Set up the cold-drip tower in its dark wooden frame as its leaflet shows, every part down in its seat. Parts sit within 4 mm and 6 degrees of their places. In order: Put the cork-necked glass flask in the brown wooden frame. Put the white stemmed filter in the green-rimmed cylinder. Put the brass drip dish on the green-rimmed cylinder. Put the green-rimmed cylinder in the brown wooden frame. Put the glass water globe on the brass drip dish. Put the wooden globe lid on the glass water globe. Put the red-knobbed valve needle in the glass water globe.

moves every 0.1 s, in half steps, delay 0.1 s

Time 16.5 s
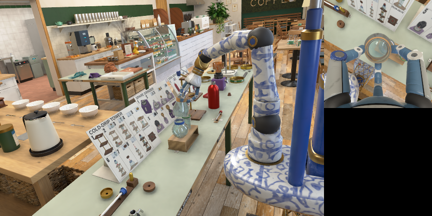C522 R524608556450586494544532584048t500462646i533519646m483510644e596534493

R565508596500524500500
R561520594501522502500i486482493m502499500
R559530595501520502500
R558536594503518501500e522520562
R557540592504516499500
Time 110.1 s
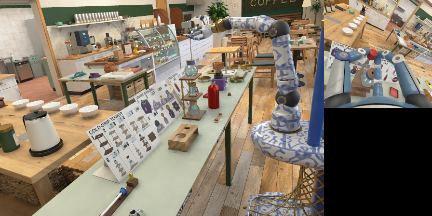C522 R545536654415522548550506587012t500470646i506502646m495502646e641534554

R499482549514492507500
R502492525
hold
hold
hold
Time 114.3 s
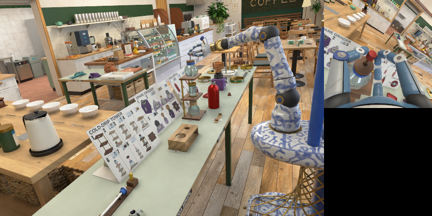C522 R545565669412519544545499589020t500466646i509504646m492504646e637539569

R531468474t500497501i513508501m486508500
R549472462t500495501i514509501m485509501
R561478451t500495501i510507501m488507501
R571484445t500488500i512508500m487508500
R573490444t500485500i514508500m486509500
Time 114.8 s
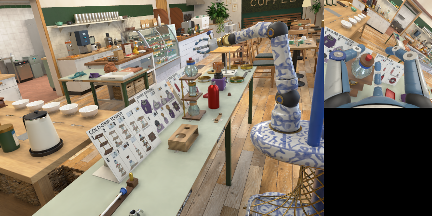C522 R558558658412518544545499589058t500454647i528516647m472516647e644534556

R566494448i512507500m489507500
R554498459t500495500
R532500476t500501500
Rt500503500
Rt500504500
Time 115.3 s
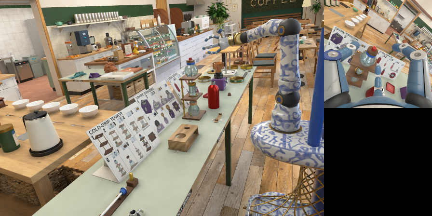C522 R570557649412518544545500589082t500445647i540523647m461523647e649533545

Rt500505500
Rt500505500
Rt500505500
Rt500504500
hold
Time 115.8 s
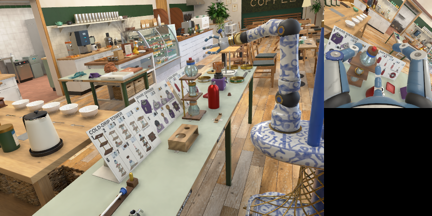C522 R569557650412519544545500589077t500452647i540523647m461523647e649533545

hold
hold
hold
hold
hold
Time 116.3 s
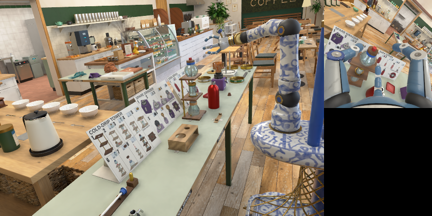C522 R569557650412519544545500589076t500454647i540523647m461523647e649533545

hold
hold
hold
hold
hold
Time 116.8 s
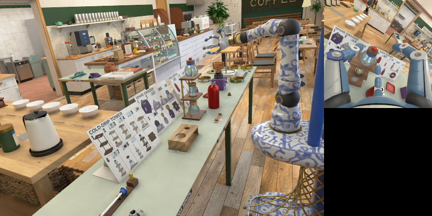C522 R569557650412519544545500589076t500454647i540523647m461523647e649533545

done
